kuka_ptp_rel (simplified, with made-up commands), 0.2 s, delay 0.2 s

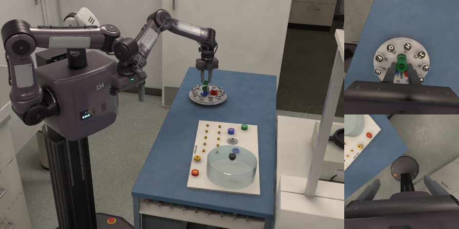R joints 166 10 -110 107 -52 69 -162, 305 38 1217, 0 0 -100, 0 -100 0, 110. L joints 27 126 -85 70 -49 46 23, 52 774 973, 0 0 -100, 52 85 0, 28. Torso joints 705. Base. Camera 1333 -785 1952, -60 61 -51, 71 71 1

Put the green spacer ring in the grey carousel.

R: PTP_REL {A1 0.00, A2 -0.05, A3 0.00, A4 -0.05, A5 0.00, A6 0.02, A7 0.00}
L: PTP_REL {A1 -0.03, A2 -0.05, A3 -0.01, A4 -0.07, A5 0.01, A6 0.04, A7 -0.01}
L: GRIP(0.3)
